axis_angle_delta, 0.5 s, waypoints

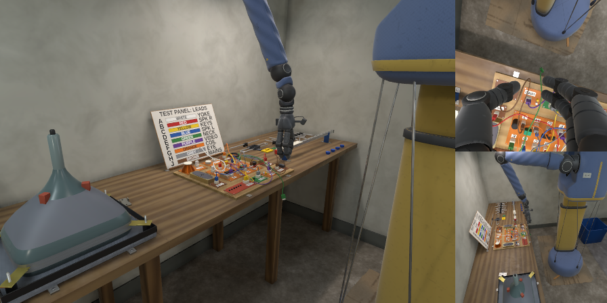R -19 -597 855, -3 7 -100, 93 38 0, 41, tips 0 -33 176, 15 31 178, -15 31 178. Base. Camera 953 210 1232, -59 -75 -29, -79 61 0

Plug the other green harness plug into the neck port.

position: -1.3 6.0 -4.8; rotation: -0.22 -0.04 -0.97 34.0; gripper: 4.1; thumb: 0.0 0.0 0.0; index: 0.0 0.0 0.0; middle: 0.0 0.0 0.0
base: 0.0 0.0 0.0
